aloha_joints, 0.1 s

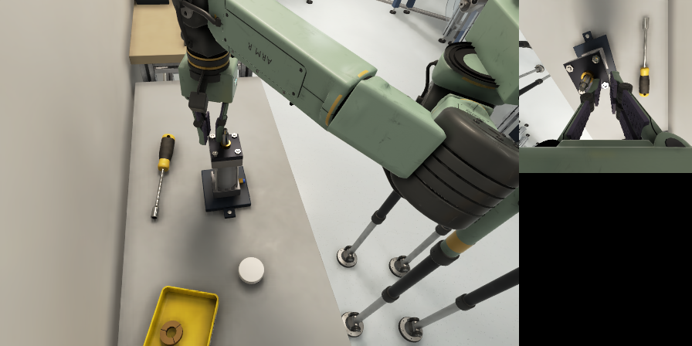R joints -68 112 78 104 66 95 -129, 679 92 166, 0 0 -100, 100 -1 0, 15. Torso joints 602. Base. Camera 575 513 584, 1 -63 -78, -99 -11 8
[-1.187, 1.958, 1.362, 1.813, 1.147, 1.664, -2.245, 0.13, 0.602, 0.000, 0.000, 0.000]

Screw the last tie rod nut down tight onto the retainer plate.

[-1.195, 2.004, 1.398, 1.809, 1.104, 1.623, -2.717, 0.13, 0.602, 0.000, 0.000, 0.000]
